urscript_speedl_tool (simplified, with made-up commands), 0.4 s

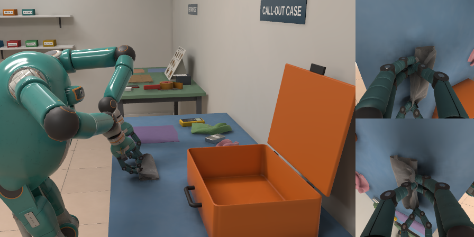R -161 582 1381, 38 87 31, -89 44 -13, 0, tips 0 -5 146, 12 6 147, -12 7 147. L -179 581 1525, 43 90 6, 89 -44 13, 0, tips 0 3 146, 12 -5 147, -12 -4 147. Base. Camera 1419, 0 27 96, 100 1 0

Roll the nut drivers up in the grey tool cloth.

right: speedl(in_tool([-0.003, 0.027, 0.003, -0.17, 0.10, 0.05]), a=5)
right: rq_move(255)
right: set_thumb([0.000, 0.000, 0.000])
right: set_index([0.000, 0.000, 0.000])
right: set_middle([0.000, 0.000, 0.000])
left: speedl(in_tool([-0.003, -0.027, 0.000, 0.17, -0.01, 0.00]), a=5)
left: rq_move(255)
left: set_thumb([0.000, 0.000, 0.000])
left: set_index([0.000, 0.000, 0.000])
left: set_middle([0.000, 0.000, 0.000])
set_base([0.000, 0.000, 0.000])
